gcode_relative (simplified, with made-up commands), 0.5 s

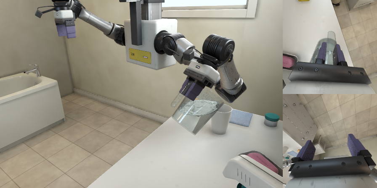R 517 -6 346, 0 0 -100, 0 -100 0, 94. L 386 596 189, 58 -18 -79, -29 -96 0, 22. Camera 893 967 461, -59 -70 -40, -76 65 -3

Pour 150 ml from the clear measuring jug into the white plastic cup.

T2 G91 G1 X-5.4 Y1.5 Z9.3 A-1.2 B-4.2 C-0.2 S0.0
